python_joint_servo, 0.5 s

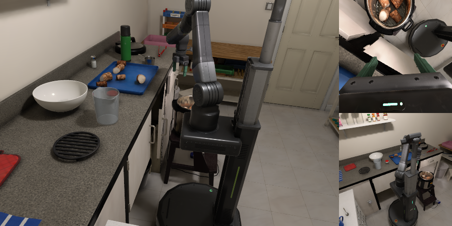R joints 62 35 87 0 58 73, 231 -459 1035, 0 0 -100, -71 70 0, 94. Torso joints 530. Base. Camera 154 1137 1640, 7 -86 -50, -99 -11 6
arm.servo_j([1.077, 0.608, 1.522, -0.007, 1.010, 1.275])
arm.gripper.move(0.094)
torso.move(0.530)
base.move(0.000, 0.000, 0.000)

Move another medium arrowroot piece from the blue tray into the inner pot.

arm.servo_j([0.844, 0.507, 1.469, 0.001, 1.157, 0.822])
arm.gripper.move(0.088)
